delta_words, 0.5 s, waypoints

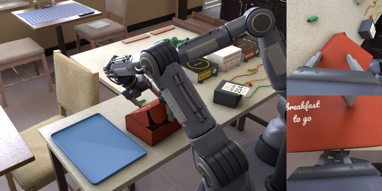R 103 669 921, 10 99 -10, 73 0 69, 40. L 5 679 1042, 57 80 17, 82 -57 -10, 85. Base. Camera 776, -2 53 85, 100 3 0

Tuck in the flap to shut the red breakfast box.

R left 12 down 11 away 14 tipaway 6 tipleft 6 open 1 L right 1 tipaway 0 close 1
